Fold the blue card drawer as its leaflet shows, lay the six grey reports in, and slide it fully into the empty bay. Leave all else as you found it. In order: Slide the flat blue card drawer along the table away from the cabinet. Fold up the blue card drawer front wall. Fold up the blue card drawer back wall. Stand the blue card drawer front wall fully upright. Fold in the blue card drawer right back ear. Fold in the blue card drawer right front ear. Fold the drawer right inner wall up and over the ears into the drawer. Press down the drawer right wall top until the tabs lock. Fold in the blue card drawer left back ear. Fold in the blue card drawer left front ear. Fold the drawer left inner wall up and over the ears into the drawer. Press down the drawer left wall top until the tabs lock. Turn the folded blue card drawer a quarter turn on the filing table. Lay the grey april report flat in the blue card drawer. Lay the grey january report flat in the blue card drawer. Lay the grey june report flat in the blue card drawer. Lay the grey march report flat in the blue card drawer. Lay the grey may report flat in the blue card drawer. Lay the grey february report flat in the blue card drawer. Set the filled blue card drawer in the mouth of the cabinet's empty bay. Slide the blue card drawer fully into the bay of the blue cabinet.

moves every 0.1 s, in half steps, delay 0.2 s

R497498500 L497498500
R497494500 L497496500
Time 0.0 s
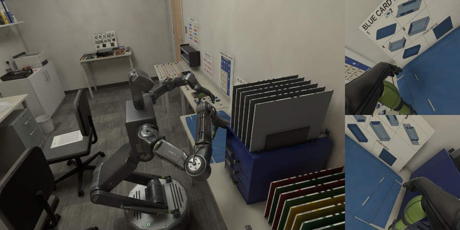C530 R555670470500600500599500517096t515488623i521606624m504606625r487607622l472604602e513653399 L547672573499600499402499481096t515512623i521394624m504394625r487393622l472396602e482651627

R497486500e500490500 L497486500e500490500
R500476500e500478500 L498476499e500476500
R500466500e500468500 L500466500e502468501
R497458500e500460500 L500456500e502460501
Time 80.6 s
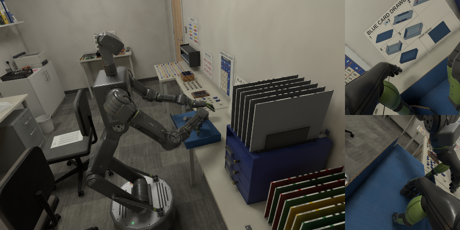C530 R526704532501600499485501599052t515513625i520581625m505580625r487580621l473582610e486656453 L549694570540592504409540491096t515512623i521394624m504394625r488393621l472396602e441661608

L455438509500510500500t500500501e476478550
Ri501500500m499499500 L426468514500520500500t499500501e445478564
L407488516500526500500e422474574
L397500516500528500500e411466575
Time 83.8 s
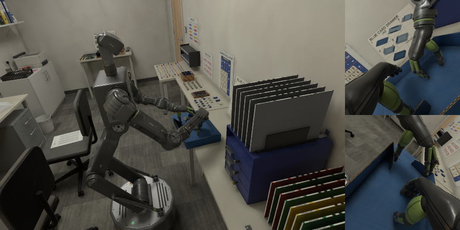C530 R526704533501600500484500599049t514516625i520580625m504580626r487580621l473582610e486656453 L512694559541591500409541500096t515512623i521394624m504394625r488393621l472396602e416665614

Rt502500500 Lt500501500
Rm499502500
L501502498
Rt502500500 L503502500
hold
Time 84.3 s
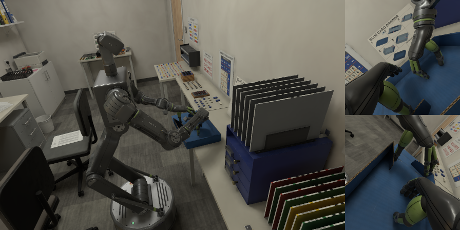C530 R526704533501600500484500599049t515515624i521580625m504579625r487580621l473582610e486656453 L512694559541591500409541500096t515513623i521394624m504394625r488393621l472396602e416665614

hold
Rt502499501m500501501 L498494499500502500500t500499501i500502501m500501500r500501500l500501500
L488472503501512508500t500488501i500509501m500512500r500512500l500508504
R496526492 L478452508502524517500i500515501r500512500
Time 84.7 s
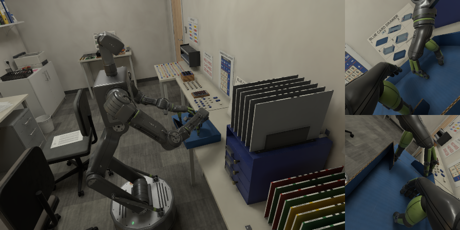C530 R526704533501600500484500599050t515515624i521580625m503580625r487580621l473582610e486656453 L512694559541591500409541500096t515512623i521394624m504394625r488393621l472396602e416666614

Rm501501500 L474458518504530518500t500487501i500513500m500512500r500512500
L474474528503534515500i500511500m500512500r500512500l501507503e504418574
Rt502498501i499500500 L476488534503534512500i500505500m500510500r500505500l501510503
L477498540503534510500t500497498i500506500m500505500r500505500
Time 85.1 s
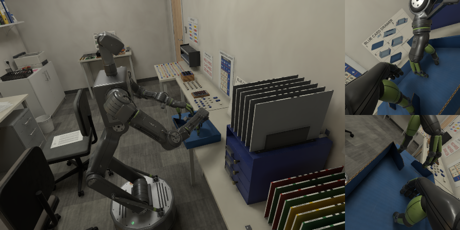C530 R526704533501600500485500599050t515515624i521580625m504580625r487580621l473582610e486656453 L508687561532595496406532515079t515501625i521408625m504406625r488405622l472403606e419656624

R495526491 L475502542504536508500t500502500i500501500r500503500l500505501
L475502542504536508500t501491500i500507500m500504500
L477504540501536508500t500496500i500501500m500502500
L477504540499534507500t500498499
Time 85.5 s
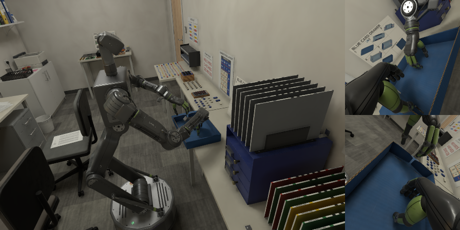C530 R526704533501600500484501599050t515514624i521579625m504580625r487580621l473582610e486656453 L502686570523597492412524541066t515496625i521415625m504414625r488413622l473413609e416638637

L479504540498530503500t500498500i500501500m500501500
L479508537497528500500t500499500i500499500m500499500
L480510535496528499500
Rt502498501m499500501 L481510534492526497500m500499500
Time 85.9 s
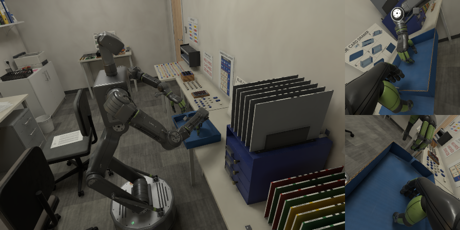C530 R526704533501600499484501599050t515514625i521579625m504580625r487580621l473582610e486656453 L496687579516598487424521561060t515492624i521417625m504417625r488415622l473414609e413623643

L483512532492526494500e478506498
Rt502498500 L480516535491528493500e478518496
Ri501501500 L478518538486530492500
Rt502498500 L479518540483530489500
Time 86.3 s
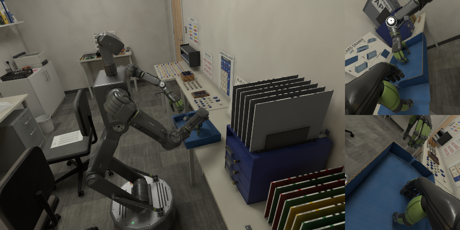C530 R526704533501600500484501599050t515514625i520579625m504580625r487580621l473582610e486656453 L492689587516597480438526574059t515490625i521416625m504416625r488415622l473414609e409620644

L481522538483530487500
L485532529480526487500
L489542517476518489500
Rm500501500 L494552508473514486500
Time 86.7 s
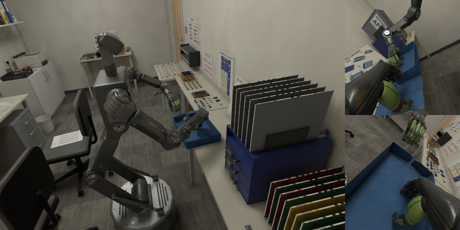C530 R526704533501600500484500599051t515514624i521580625m504580625r487580621l473582610e486656453 L487694596517592465458539582059t515490625i521416625m504416625r488415622l473414609e407625643

L498554503471512488500e520590455
Rt503498501 L503534487482506494500e511572460
Ri499500500 L506508469e496534479
L506478469e488506496
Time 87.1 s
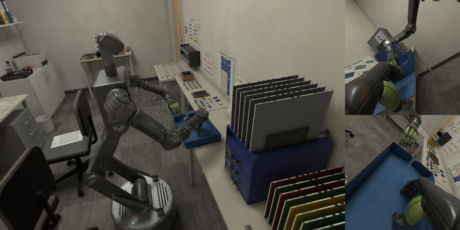C530 R526704533501600500484500599051t515514624i521580625m504580625r487580621l473582610e486656453 L486704598521580444472560575059t515490625i521416625m504416625r488415622l473414609e410641636

L503458477
Ri500499501 L510438477508498503500
L516426467518496506500t500501500i500498500m500498500r500499500l500498500
L526422450524494508500
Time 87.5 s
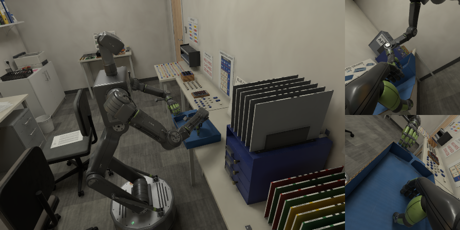C530 R526704533501600500484501599051t515514624i521580625m504580625r487580621l473582610e486656453 L486701593521579442473561574060t515491625i521416625m504416625r488415622l473414609e408644634

L532430436527492511500t500501500i500497500m500497500r500498500l500498500
L536444427530492513500
L539462427529490512500t499499500i500498500m500498500r500497500l500499500
Ri500500499 L539478434526490512500l500499500
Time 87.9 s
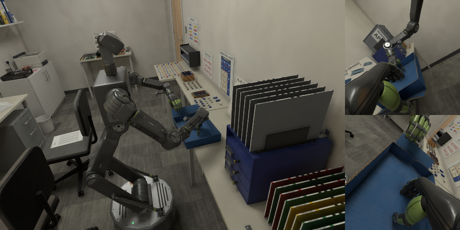C530 R526704533501600500484500599051t515514625i521579626m504580625r487580621l473582610e486656453 L491686583517589457466546582066t516495624i521414625m504414625r488414622l472411609e409634639

Rt502499500m500499500 L530490452524490511500
L507498508517490508500t499497500e512480507
L482502569508490503500t499496500
L469504600503490502500
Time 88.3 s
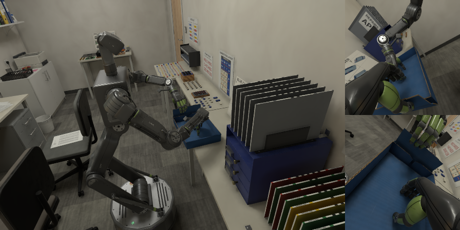C530 R526704533501600500484500599051t515514624i521580625m504580625r487580621l473582610e486656453 L499681570511597478458525587069t515497624i521412625m504412625r488411622l472410609e421633639

L464504601502492501500t500497500
Rt502499501 L467504598502492501500t500499500
L471506596503492502500t501501500
L475516584503492502500
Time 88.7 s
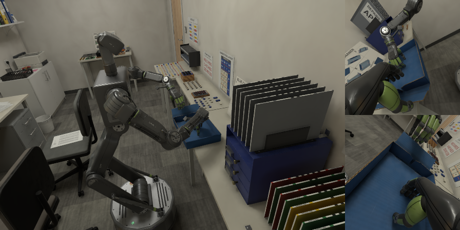C530 R526704533501600500484500599051t515513624i521579625m504580625r487580621l473582610e486656453 L493681589510598483451520585066t514493624i521412625m504412625r488411622l472410609e411623643

L479532567503492502500
L486560537502492501500t500501500
L496580505502492501500
L513550464
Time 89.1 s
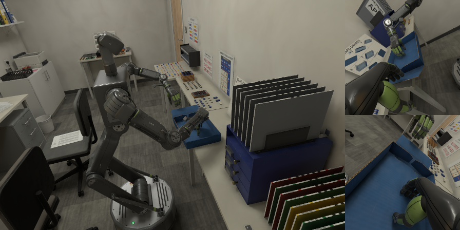C530 R526704533501600500485500599051t515514624i521580625m504580625r487580621l473582610e486656453 L487686609510598485445518582066t515494624i521412625m504412625r488411622l472410609e403615645

Ri500500501 L527500430
Rt502502501 L536470404500506503500i501493500m501494501e534520496
Rt502509500i500503501m500501501 L540462402500510503500i501488500m501489501
R494526495t502520499i500498500m500498500 L543462422503510502500i501491499m500492500
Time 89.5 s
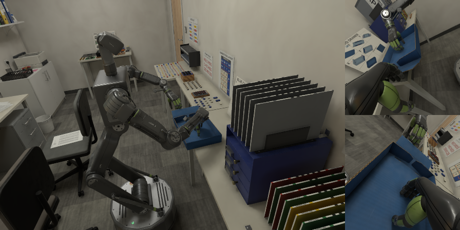C530 R526704533502600499485501599055t514506625i521574624m504577625r487580621l473582610e486656452 L489694605512598486442518579058t515494624i520422625m503421624r488411622l472410609e405621644

R494528495t503531495i500491498m500494498 L537464435502510501500t500499500i500499500m500496500r500501500l500501500
Rt503534494i500489498m500493498 L531472453502510501500i500501500m500501500
R492526497t503531495i500490498m500496499 L526486467502510501500t500498500i500503500m500504500r500503500l500501500
Rt502523497i500500501m500501501 L524498473502510501500t500492500i500503500m500502500l500501500
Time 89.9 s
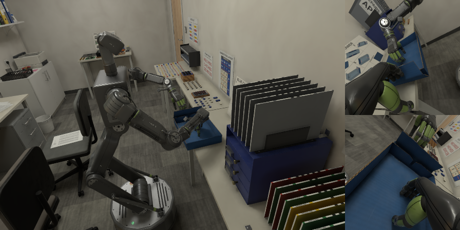C530 R526704532501600500485500599052t514508625i521575625m504577625r487580621l473582610e486656452 L497686587509598485448518583069t515494624i521412625m504409625r488411622l472410609e415627642

Rt502511499i500506501m500503501 L521504473503510500500t501482499i500507500m500504500r500503500l500502500
Rt501503500i500509502m500504501 L522510474503510500500t501474496i499512499m500507499
Rt501501500i500510501m500505501 L521518476502510501500t500503500i500499500m500504500r500502500l500502500
Rt501499501i500509502 L520522480502510501500t499512501
